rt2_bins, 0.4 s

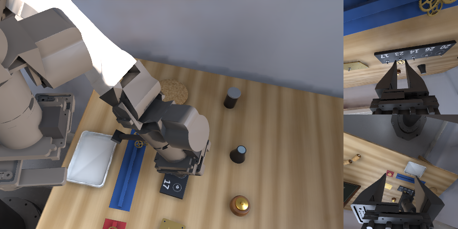R 324 -65 223, 3 1 -100, -6 100 1, 75. L 590 8 26, 56 -12 -82, 30 95 7, 22. Camera 510 -250 633, 9 55 -83, 100 -3 9

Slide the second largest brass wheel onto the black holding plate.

0 128 128 128 128 128 128 0 128 128 125 128 129 128 188
